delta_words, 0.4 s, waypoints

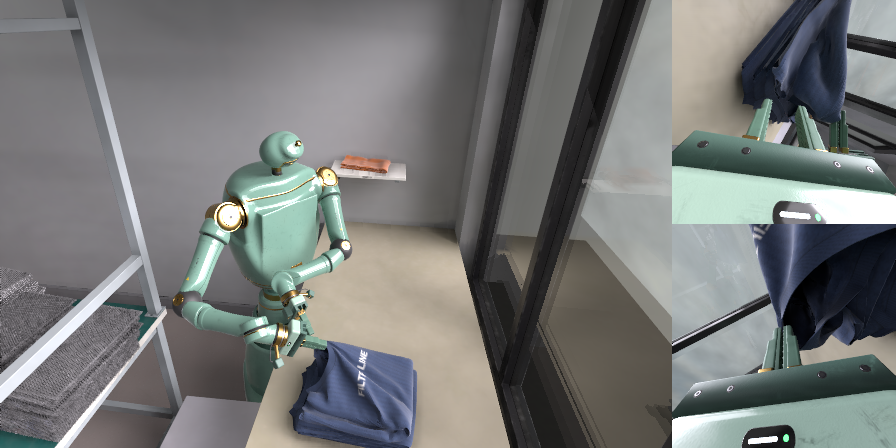R -37 889 897, 90 41 15, -42 90 8, 2. L -86 957 1015, 48 50 -72, 28 -86 -42, 34. Base. Camera 1877, 0 47 88, 100 -1 0

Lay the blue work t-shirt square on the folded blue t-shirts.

R left 3 up 20 away 3 tipright 2 open 1 L right 0 tipaway 0 B500500500
